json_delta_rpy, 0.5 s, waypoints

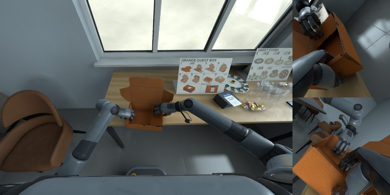R 473 -99 842, 18 34 -92, 5 94 35, 49, tips 17 15 123, 27 81 124, 6 81 124, -15 78 121. L 460 135 802, 17 9 -98, -13 99 7, 4, tips 14 -51 121, 26 -69 124, 6 -74 124, -15 -79 121. Base. Head -1 50. Camera 124 -2 1440, 64 -1 -77, -1 -100 0

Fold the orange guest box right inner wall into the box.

{"right": {"position": {"x": 2.7, "y": -1.5, "z": -34.3}, "rotation": {"roll": -24.8, "pitch": 1.8, "yaw": -3.9}, "grip": 0.39, "thumb": {"thumb_x": 0.4, "thumb_y": 7.2, "thumb_z": 0.3}, "index": {"index_x": -0.2, "index_y": -6.0, "index_z": 0.1}, "middle": {"middle_x": 0.0, "middle_y": -3.9, "middle_z": -0.2}, "ring": {"ring_x": 0.2, "ring_y": -5.6, "ring_z": 0.0}}, "left": {"position": {"x": -1.1, "y": 3.1, "z": -9.1}, "rotation": {"roll": 0.8, "pitch": 0.8, "yaw": -0.3}, "grip": 0.00, "thumb": {"thumb_x": 5.7, "thumb_y": -21.0, "thumb_z": -11.1}, "index": {"index_x": -0.9, "index_y": 14.9, "index_z": -3.9}, "middle": {"middle_x": 0.0, "middle_y": 6.9, "middle_z": -1.5}, "ring": {"ring_x": -0.2, "ring_y": 2.8, "ring_z": -0.7}}}
